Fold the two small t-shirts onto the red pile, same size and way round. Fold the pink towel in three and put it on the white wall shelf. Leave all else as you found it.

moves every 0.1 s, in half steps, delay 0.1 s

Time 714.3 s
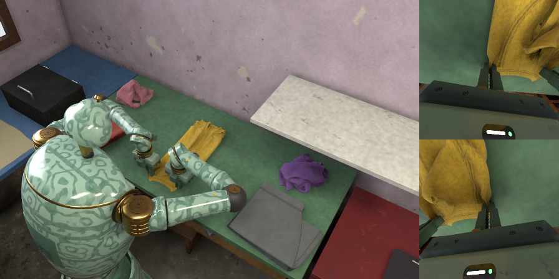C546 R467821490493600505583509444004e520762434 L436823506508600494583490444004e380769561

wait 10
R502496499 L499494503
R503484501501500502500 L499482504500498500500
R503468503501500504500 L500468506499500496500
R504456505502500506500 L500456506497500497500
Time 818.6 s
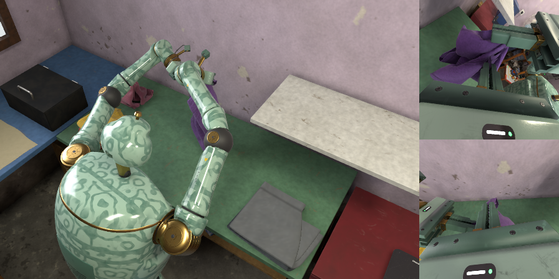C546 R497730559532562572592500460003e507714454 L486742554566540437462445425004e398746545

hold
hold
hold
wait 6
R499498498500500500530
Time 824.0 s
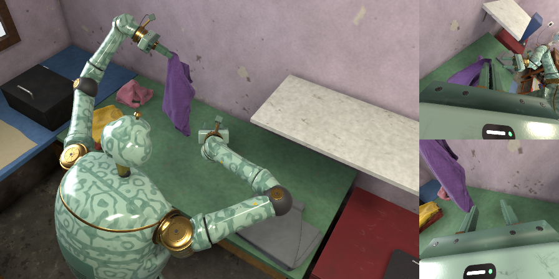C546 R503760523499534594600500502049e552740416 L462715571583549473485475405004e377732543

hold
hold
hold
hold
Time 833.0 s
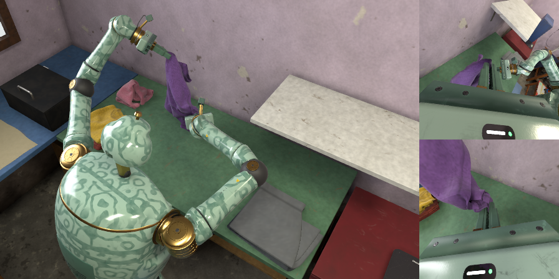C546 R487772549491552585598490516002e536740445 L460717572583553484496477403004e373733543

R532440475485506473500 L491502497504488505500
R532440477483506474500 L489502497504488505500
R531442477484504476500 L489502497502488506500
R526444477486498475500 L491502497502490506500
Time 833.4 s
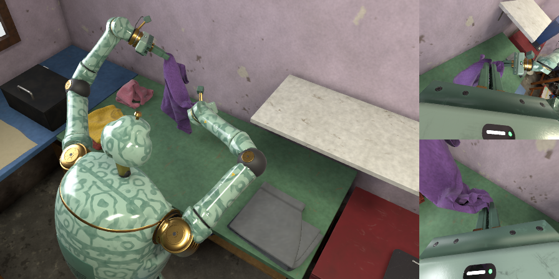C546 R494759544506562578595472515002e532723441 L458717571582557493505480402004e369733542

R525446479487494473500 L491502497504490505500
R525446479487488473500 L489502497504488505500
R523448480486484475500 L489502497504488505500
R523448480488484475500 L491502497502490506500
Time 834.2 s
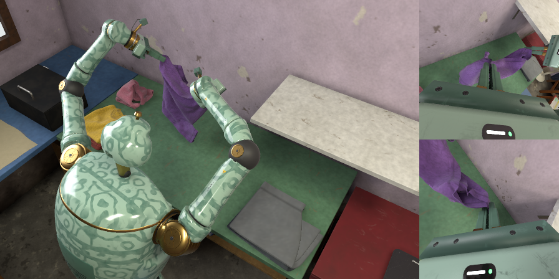C546 R505735535519572566574445539002e525706433 L454719571577563508523485404004e364732541

R519450481488484475500 L489504497502490506500
R518456484488486477500 L489502497503490503500
R512462486489488480500 L491502497503492503500
R509470489491490484500 L492502496501494504500
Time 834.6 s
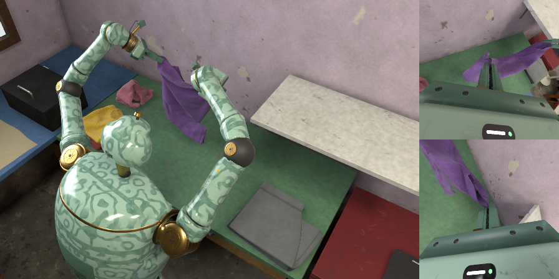C546 R509725531525574562556437553002e520700431 L451720570574565515531487406004e361732540

R506478492494494489500 L495500497501496502500
R503488497498496494500
L497498499500498500500
hold
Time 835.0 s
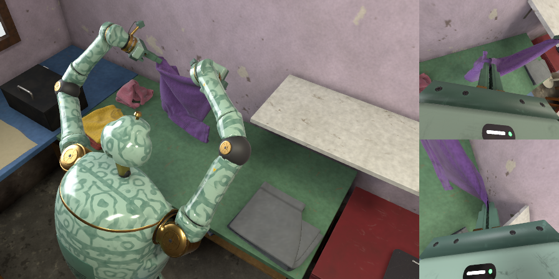C546 R510720529528575560548435559002e518698430 L450720570573566518534489407004e360732540

hold
R499498498
hold
hold
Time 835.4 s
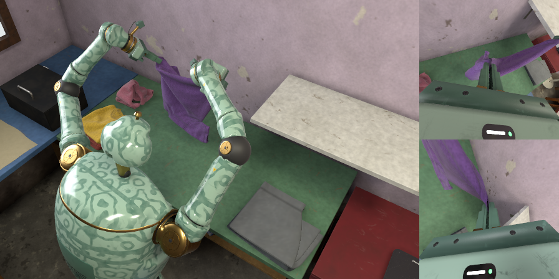C546 R510720529528575560548435559002e518698430 L450720570572567518534488407004e360732540

hold
hold
hold
hold
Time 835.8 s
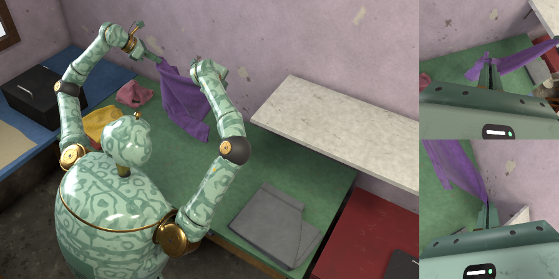C546 R510720529528575560548435559002e518698430 L450720570572567518534488407004e360732540

hold
hold
hold
hold
hold
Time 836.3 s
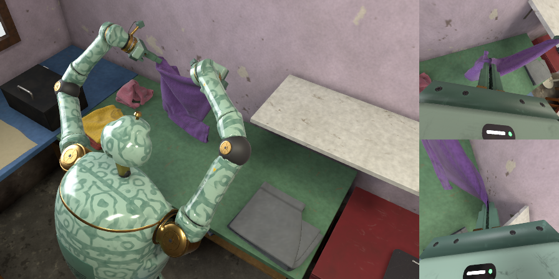C546 R510720529528575560548435559002e518698430 L450720570572567518534489407004e360732540

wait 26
L499500498500500500529
hold
L499498498
hold
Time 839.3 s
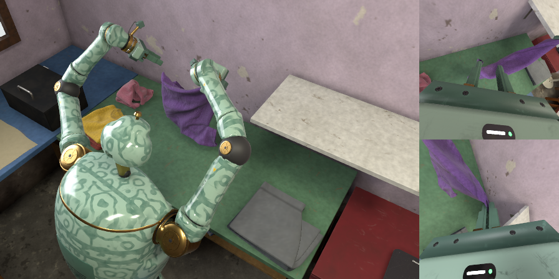C546 R510720529528575560548435559002e518698430 L450720570572567518534488407033e360732540

L499498498500500500507
R497492503 L488504502
R493484511 L473510509
R485478519 L458520514
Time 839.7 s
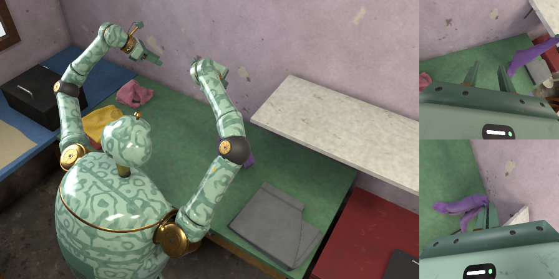C546 R510719530528575560548435559002e517698430 L448721570572567518534489407040e360732540

R483472526 L449530519
R483472526504500501500 L449536519491498497500
R483474526508500504500 L454540515482498495500
R483474525510500505500 L460544513477496493500
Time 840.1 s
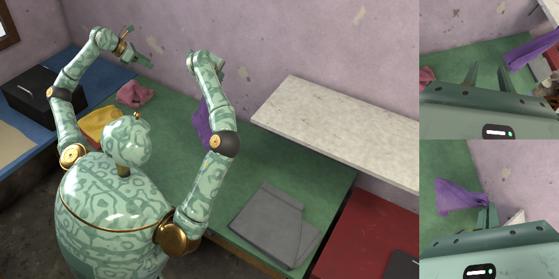C546 R506714536527574561548435558002e511698436 L438728574573566516535483408040e351738538

R483476525513500506500 L464548514475496493500
R482478523513500506500 L465554516475496493500
R484478522510500505500 L469558514477496493500
R483480520510500505500 L473560513477496493500
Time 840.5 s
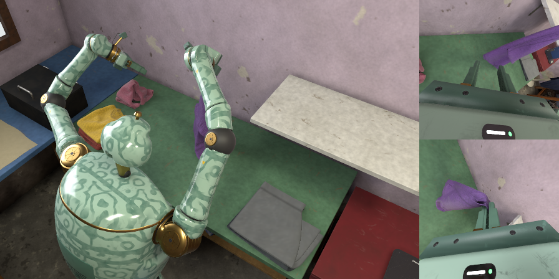C546 R503709541524571567552433553002e507699440 L430740578577564506536465414040e344745535

R483482518510500505500 L477564514477496493500
R484486516510500505500 L483564512479496492500
R487488513510500505500 L486560509481496494500
R490492509508500504500 L492546507484498497500
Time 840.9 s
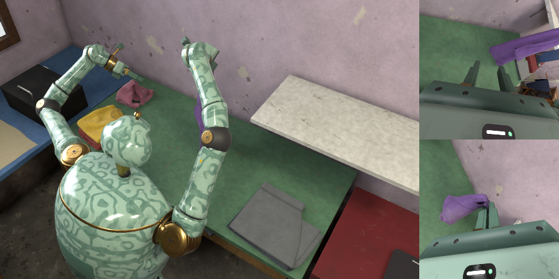C546 R499706546521567572555431548002e505700442 L425754580580560498536448423040e338750532

R493496504505500503500 L497532503489500497500
R496498501 L498518501
hold
L499498498
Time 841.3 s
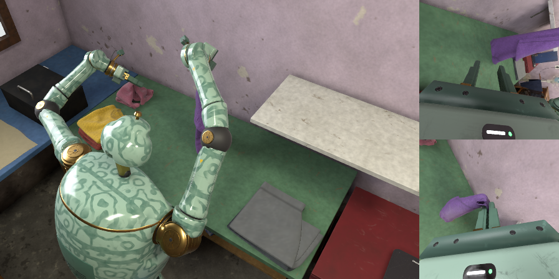C546 R498705547520565573556431546002e505700443 L424761581581558494536442427040e337752532

L499498498500498500500
hold
L499498498500500500500
hold
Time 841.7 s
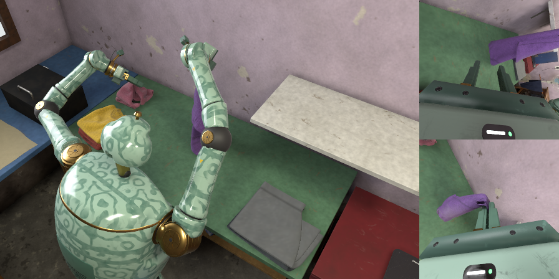C546 R498705547520565573556431546002e505700443 L424760581581558494536442427040e337752531

hold
hold
hold
hold
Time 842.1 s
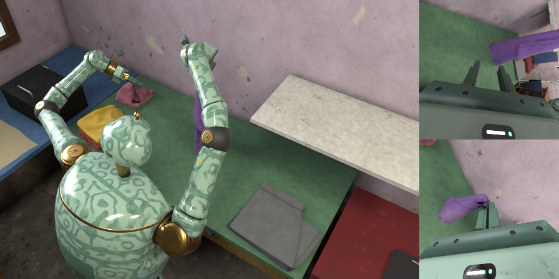C546 R498705547520565573556431546002e505700443 L424760581581558494536442427040e337752531

hold
hold
hold
hold
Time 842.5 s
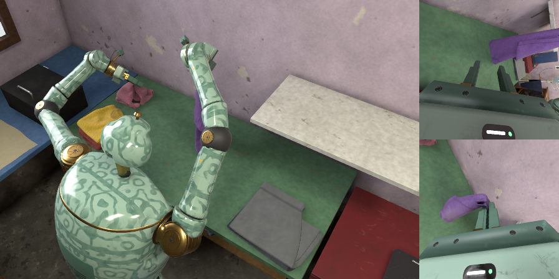C546 R498705547520565573556431546002e505700443 L424760581581558494536442427040e337752531

hold
hold
hold
hold
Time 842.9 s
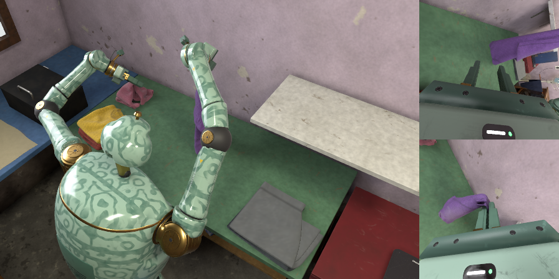C546 R498705547520565573556431546002e505700443 L424760581581558494536442427040e337752531

hold
hold
hold
hold
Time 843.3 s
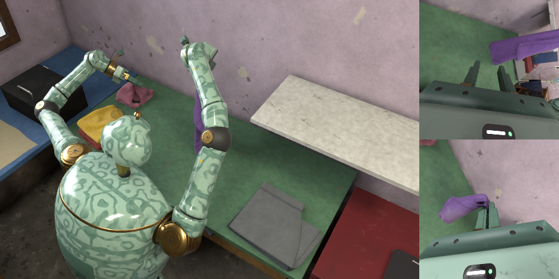C546 R498705547520565573556431546002e505700443 L424760581581558494536442427040e337752531

hold
hold
hold
hold
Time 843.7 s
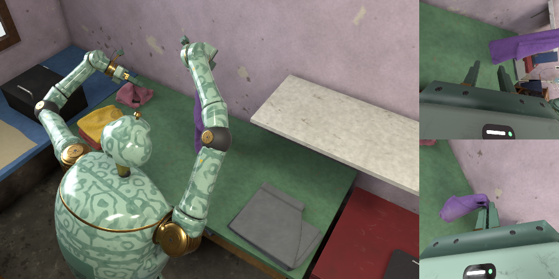C546 R498705547520565573556431546002e505700443 L424760581581558494536442427040e337752531

hold
hold
hold
hold
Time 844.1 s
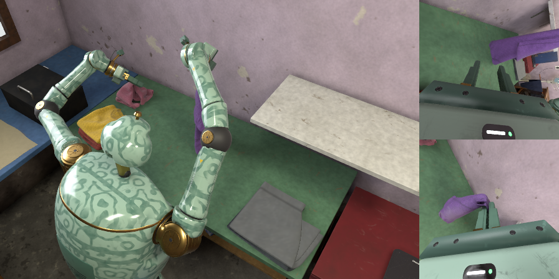C546 R498705547520565573556431546002e505700443 L424760581581558494536442427040e337752531

hold
hold
hold
hold
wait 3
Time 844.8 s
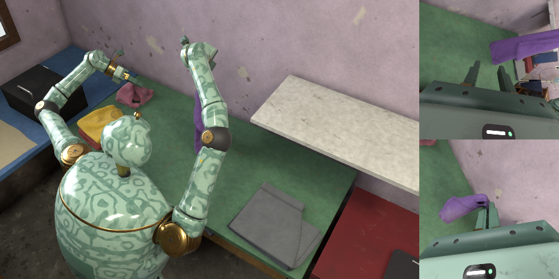C546 R498705547520565573556431546002e505700443 L424760581581558494536442427040e337752531

hold
hold
hold
hold
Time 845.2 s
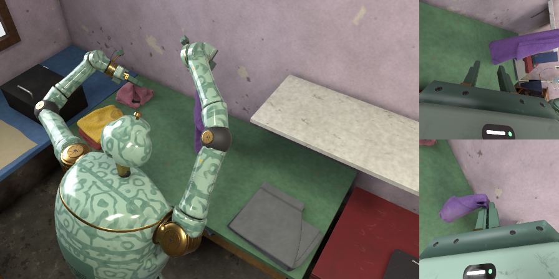C546 R498705547520565573556431546002e505700443 L424760581581558494536442427040e337752531

hold
hold
R495498497500496500500 L503498495501504497500
R492498496500490500500 L505498490504510494500
R490498495500486500500 L510498484508516491500
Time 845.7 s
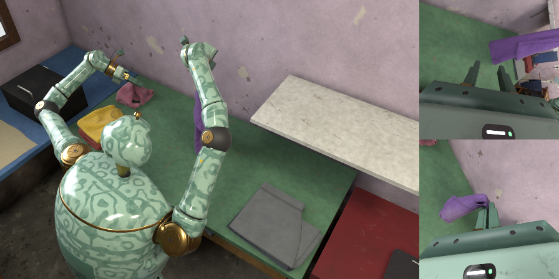C546 R498705547519565574555431547002e505700443 L425760581582557493535442426040e337753531

R487498494501482502500 L510498480509518489500
R485498492501480502500 L512498479509520489500
R485500492502480499500 L512496477509520489500
R485500492502480499500 L512498477509520489500e503498503
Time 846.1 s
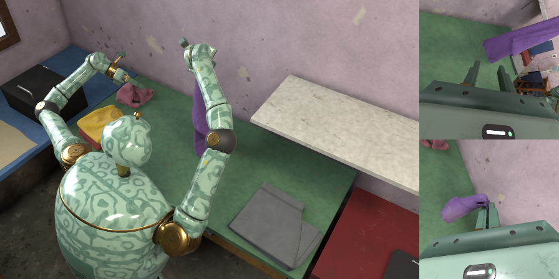C546 R495705546509565575549431553002e509701441 L427760577584552486520445419040e337753532

R485500492500480500500 L510498478509522489500e506496504
R484498490500480500500 L510496480508522487500
R483500493500480500500 L510498480508520487500
R485500492500478500500 L512498477509520489500
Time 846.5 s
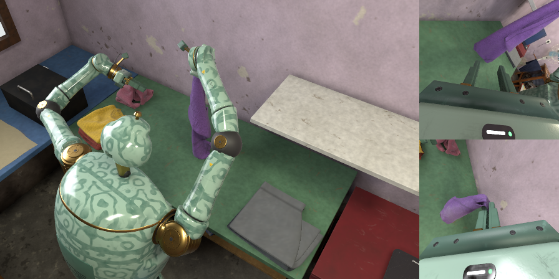C546 R492705544497565576540431560002e513702440 L430760572586545475501450414040e338753532

R484500490500478500500 L510498478509520489500
R484498490500480500500 L510498478509520489500
R483500493500480500500 L510498478509520489500
R485500492500480500500 L510500478509522489500
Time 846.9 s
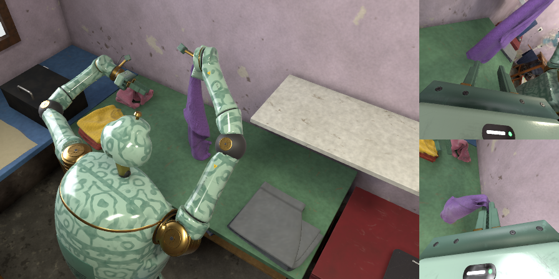C546 R488706543485565575530431566002e516704440 L432760568585540464483456412040e340754534

R486500490500480500500 L510500478509522489500
R486500490500480500500 L510498478509520489500
R484498490500480500500 L510498478509520489500
R484498490500480500500 L508498479509520489500
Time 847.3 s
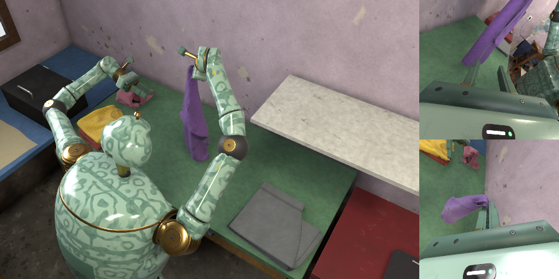C546 R485706541474564572520431569002e517706441 L434760563581535453465465413040e343755536

R484500490500480500500 L510498478509520489500
R484500490500480500500 L510500478509520489500
R484500490500480500500 L508500479508522487500
R484500490500480500500 L508498479508522487500
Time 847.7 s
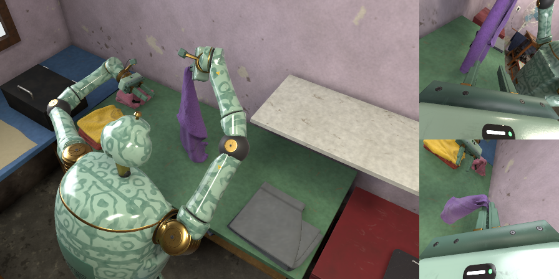C546 R482706539463564567509431572002e518708442 L436760559576532443449474418040e346756538

R484500490498480501500 L508500479509520489500
R484500490499480498500 L510500478509520489500
R484500490499480498500 L508500479509520489500
R486500490500480500500 L508500479509520489500
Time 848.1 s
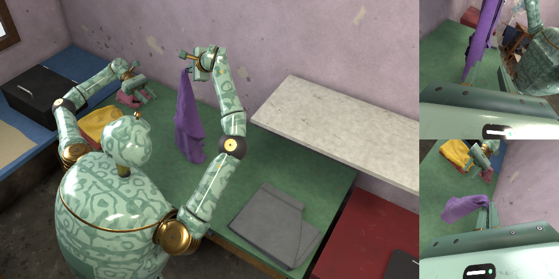C546 R478706537453565560498431572002e517709444 L438760554569529433435485426040e351757540

R486498488500480500500 L508500479509520489500
R488498489500482500500 L506498481508518491500
R489500491500484500500 L505498484506516492500
R491500492500488500500 L505500488504512494500
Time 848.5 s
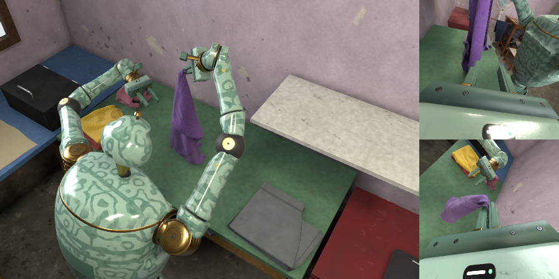C546 R476706535445565553487431571002e515710446 L440760550561528426423495436040e355758542

R494500496500492500500 L503500491503508495500
L500498494503504497500
R497498497 L499498496502502499500
hold
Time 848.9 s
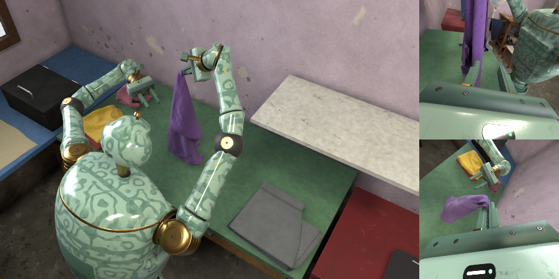C546 R474706534442565549482431570002e514711447 L441760548557528422419500441040e358758543

hold
hold
hold
hold
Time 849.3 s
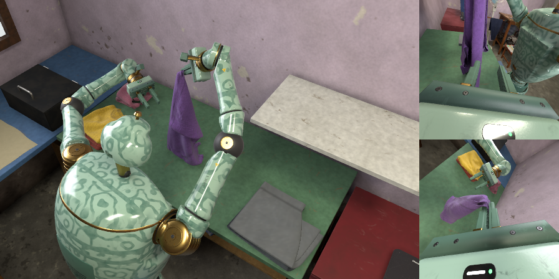C546 R474706534442565549482431570002e514711447 L441760548556528422419500441040e358758543

hold
hold
hold
hold
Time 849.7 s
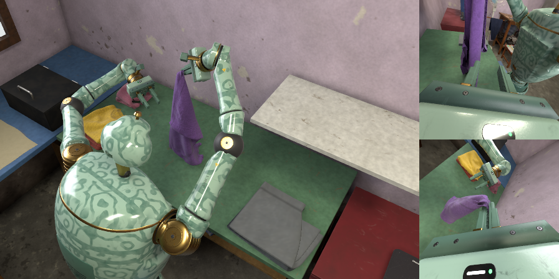C546 R474706534442565549483431570002e514711447 L441760548556528422419500441040e358758543

hold
hold
hold
hold
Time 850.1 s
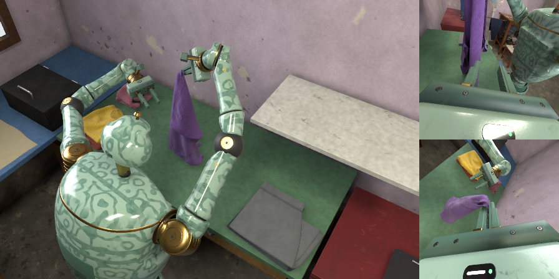C546 R474706534442565549483431570002e514711447 L441760548556528422419500441040e358758543

hold
hold
hold
hold
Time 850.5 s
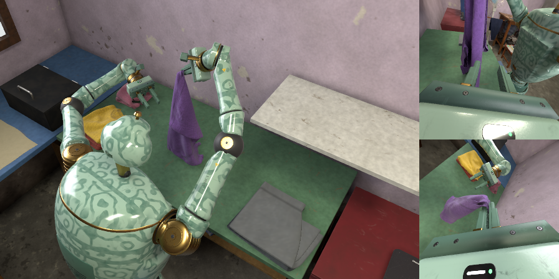C546 R474706534442565549483431570002e514711447 L441760548556528422419500441040e358758543

hold
hold
L505498488500496500500e486494494
L509498476500490500497
L515498463500484500500
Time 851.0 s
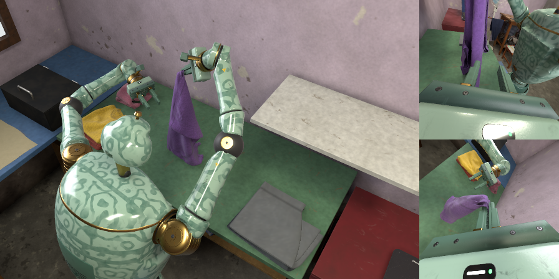C546 R474706534442565549483431570002e514711447 L442760546558528423420500440040e357758542

L521498455500480500500
L526496456500480500500
L530496457500480500500
L534498462497478499500
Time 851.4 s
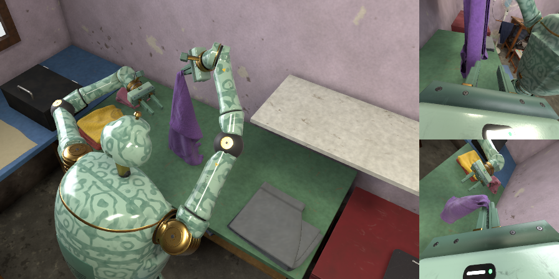C546 R474706534442565549482431570002e514711447 L447760537568528433430500429037e349758539

L535500466497480499500
L536502467500488500500
L536506469
L536510474
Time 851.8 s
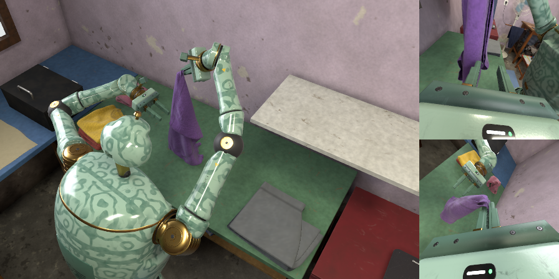C546 R474706534442565549482431570002e514711447 L455760530576528441438500421037e346758538

L532512477
L524510482
L517508488
L509504495
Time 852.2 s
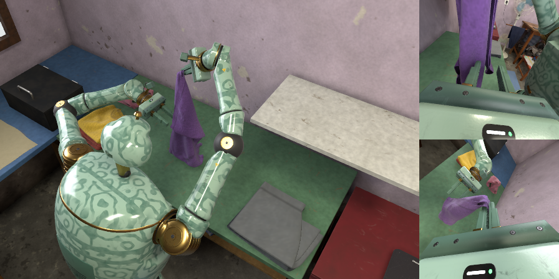C546 R474706534442565549482431570002e514711447 L461763525576528441438500421037e351760540

hold
hold
hold
hold
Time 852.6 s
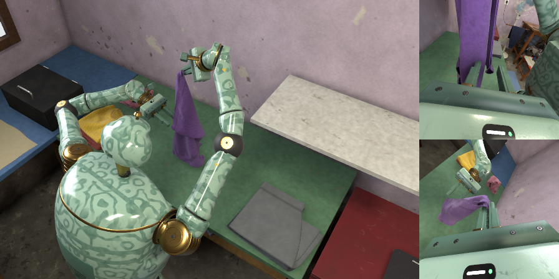C546 R474706534442565549482431570002e514711447 L462763525576528441438500421037e352760540

hold
hold
L499498498500500500497
hold
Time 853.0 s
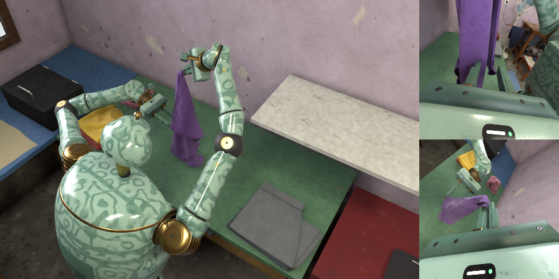C546 R474706534442565549483431570002e514711447 L462763525576528441438500421034e352760540

hold
hold
hold
hold
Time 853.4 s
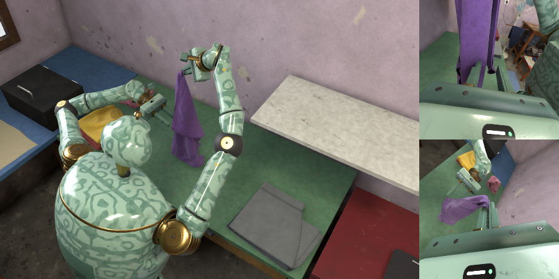C546 R474706534442565549483431570002e514711447 L462763525576528441438500421034e352760540

hold
hold
hold
hold
